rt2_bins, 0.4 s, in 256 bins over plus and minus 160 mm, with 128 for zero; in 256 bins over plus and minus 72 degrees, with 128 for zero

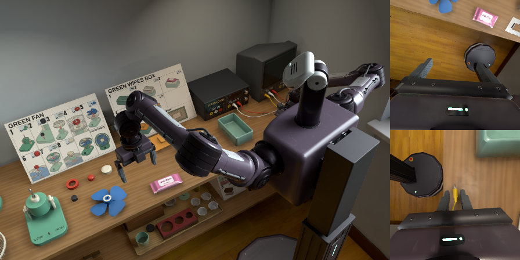R 381 -300 35, 3 50 -86, 100 -7 0, 26. L 362 468 354, 0 0 -100, 0 -100 0, 110. Base. Camera -415 776 1254, 60 -43 -67, -62 -78 -5

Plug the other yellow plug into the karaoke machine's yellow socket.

0 128 129 115 128 128 128 195 128 128 128 128 128 128 0 128 128 128
